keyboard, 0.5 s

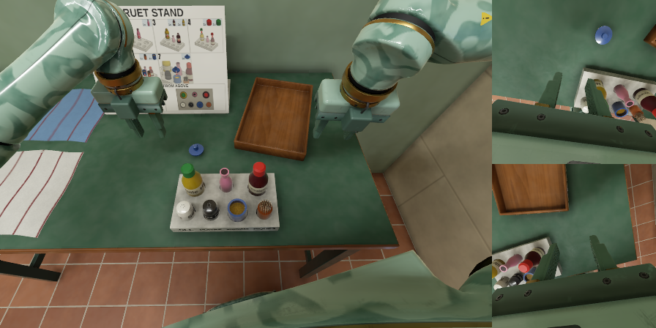R 174 326 297, 2 98 21, 100 0 -7, 50. L -211 357 329, 0 100 -1, 100 0 -1, 39. Base. Head -15 56. Camera 1326, 0 83 56, 100 0 0

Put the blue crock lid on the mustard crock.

L> d48 f42 w51 q2 x3
